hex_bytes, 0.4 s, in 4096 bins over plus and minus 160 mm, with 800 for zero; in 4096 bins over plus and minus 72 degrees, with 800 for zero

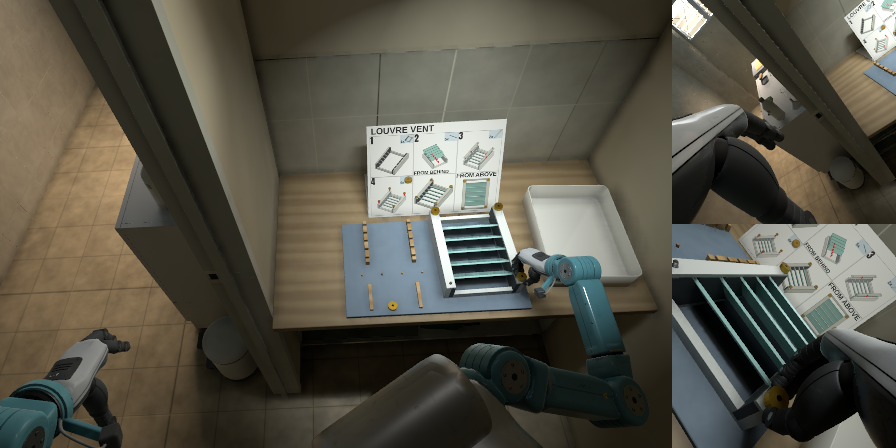R 468 1123 595, 1 100 -1, -34 1 94, 19, tips 14 30 124, 22 64 125, 4 64 124. L -333 638 176, 0 100 0, 18 0 -98, 96, tips 15 12 123, 21 -106 124, 4 -106 125. Base. Camera 1216, -3 82 57, 100 4 0

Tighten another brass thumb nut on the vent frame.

8038047FE802800D2EF5A8027FB8098008008007FF7F8802800800800800800800000800800800800800800800800800800800800
